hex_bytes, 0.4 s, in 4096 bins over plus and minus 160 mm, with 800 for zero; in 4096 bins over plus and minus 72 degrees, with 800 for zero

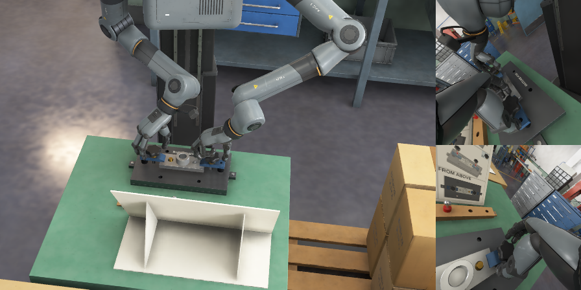R -138 1267 1383, 0 100 -1, -84 0 -54, 59, tips 16 9 123, 27 84 125, 6 85 125, -13 40 66. L 45 1265 1364, 0 100 1, 98 0 -19, 59, tips 18 -9 124, 27 -84 125, 6 -85 124, -13 -40 66. Base. Camera 1350, 3 67 74, 100 -5 0

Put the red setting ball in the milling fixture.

80780D7278008017F86858088208007FF7E58018007ED7FD80280080D80B81470F8087FF7F26797F77E78028018197FF80081E7FF80380180E800800800
